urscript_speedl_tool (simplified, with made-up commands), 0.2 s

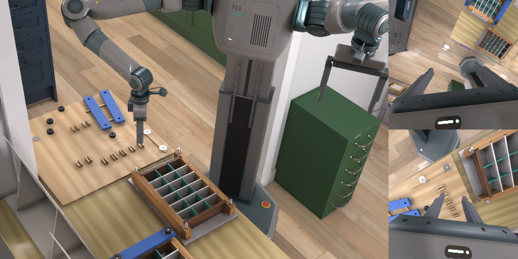R -113 1336 1525, 0 100 -1, 6 -1 -100, 56. L 486 866 1171, 0 100 0, -96 0 28, 128. Base. Camera 2320, 5 65 76, 100 -7 0

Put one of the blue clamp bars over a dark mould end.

right: speedl(in_tool([-0.207, -0.220, 0.010, 0.01, 0.00, 1.02]), a=5)
right: rq_move(143)
left: speedl(in_tool([0.000, 0.000, 0.000, 0.00, 0.00, 0.00]), a=5)
left: rq_move(0)
set_base([0.000, 0.000, 0.00])
